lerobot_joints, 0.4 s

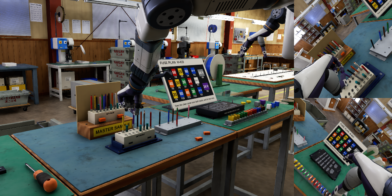R joints 10 139 -50 130 -34 3 153, 356 -471 322, 0 0 -100, 100 0 0, 96, tips 15 -12 123, 21 106 124, 4 106 125, -13 107 122, -28 104 102. L joints 79 52 -113 96 -141 24 -125, 585 222 109, 8 -4 -100, -90 43 -9, 0, tips 17 -37 105, 20 -53 108, 7 -45 62, -10 -43 56, -22 -42 51. Torso joints 813. Base. Camera -24 963 372, 58 -79 -20, -80 -59 2
{"right_j1.pos": 9.6, "right_j2.pos": 138.6, "right_j3.pos": -50.0, "right_j4.pos": 129.5, "right_j5.pos": -34.1, "right_j6.pos": 2.7, "right_j7.pos": 152.9, "right_grip.pos": 100, "right_thumb_x.pos": 14.9, "right_thumb_y.pos": -12.0, "right_thumb_z.pos": 123.1, "right_index_x.pos": 21.1, "right_index_y.pos": 105.6, "right_index_z.pos": 124.2, "right_middle_x.pos": 3.9, "right_middle_y.pos": 106.3, "right_middle_z.pos": 125.3, "right_ring_x.pos": -12.6, "right_ring_y.pos": 106.7, "right_ring_z.pos": 121.6, "right_little_x.pos": -28.1, "right_little_y.pos": 104.4, "right_little_z.pos": 102.2, "left_j1.pos": 78.8, "left_j2.pos": 51.7, "left_j3.pos": -113.5, "left_j4.pos": 95.9, "left_j5.pos": -141.4, "left_j6.pos": 24.5, "left_j7.pos": -125.0, "left_grip.pos": 0, "left_thumb_x.pos": 17.4, "left_thumb_y.pos": -37.4, "left_thumb_z.pos": 105.2, "left_index_x.pos": 19.6, "left_index_y.pos": -53.3, "left_index_z.pos": 107.7, "left_middle_x.pos": 6.5, "left_middle_y.pos": -44.8, "left_middle_z.pos": 62.2, "left_ring_x.pos": -9.9, "left_ring_y.pos": -42.7, "left_ring_z.pos": 55.5, "left_little_x.pos": -21.9, "left_little_y.pos": -42.0, "left_little_z.pos": 50.5, "t1.pos": 813.4, "forward.pos": 0.0, "left.pos": 0.0, "turn_left.pos": 0.0}

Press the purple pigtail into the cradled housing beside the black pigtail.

{"right_j1.pos": 9.6, "right_j2.pos": 138.6, "right_j3.pos": -49.9, "right_j4.pos": 129.5, "right_j5.pos": -34.1, "right_j6.pos": 2.7, "right_j7.pos": 152.9, "right_grip.pos": 100, "right_thumb_x.pos": 14.9, "right_thumb_y.pos": -12.0, "right_thumb_z.pos": 123.1, "right_index_x.pos": 21.1, "right_index_y.pos": 105.6, "right_index_z.pos": 124.3, "right_middle_x.pos": 3.9, "right_middle_y.pos": 106.3, "right_middle_z.pos": 125.3, "right_ring_x.pos": -12.6, "right_ring_y.pos": 106.7, "right_ring_z.pos": 121.6, "right_little_x.pos": -28.1, "right_little_y.pos": 104.4, "right_little_z.pos": 102.2, "left_j1.pos": 78.3, "left_j2.pos": 51.8, "left_j3.pos": -113.3, "left_j4.pos": 95.9, "left_j5.pos": -141.8, "left_j6.pos": 24.5, "left_j7.pos": -124.9, "left_grip.pos": 0, "left_thumb_x.pos": 19.4, "left_thumb_y.pos": -47.3, "left_thumb_z.pos": 99.6, "left_index_x.pos": 20.9, "left_index_y.pos": -43.1, "left_index_z.pos": 101.9, "left_middle_x.pos": 6.5, "left_middle_y.pos": -44.9, "left_middle_z.pos": 62.2, "left_ring_x.pos": -10.2, "left_ring_y.pos": -42.6, "left_ring_z.pos": 55.7, "left_little_x.pos": -21.5, "left_little_y.pos": -42.0, "left_little_z.pos": 50.5, "t1.pos": 813.3, "forward.pos": 0.0, "left.pos": -0.1, "turn_left.pos": 0.0}
